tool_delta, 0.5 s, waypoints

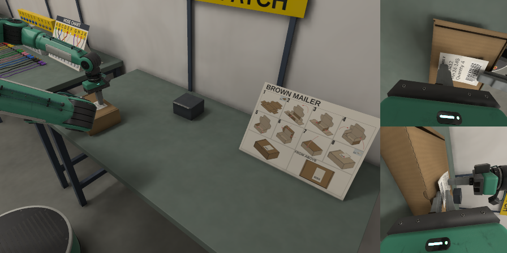R -514 665 1049, 67 34 66, 24 -94 23, 10. L -445 669 1118, 1 100 0, -72 0 -70, 0. Base. Camera 758, -1 59 81, 100 1 0

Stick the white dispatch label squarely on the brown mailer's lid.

R501498471499500500500 L500500505500500500501 B500500500
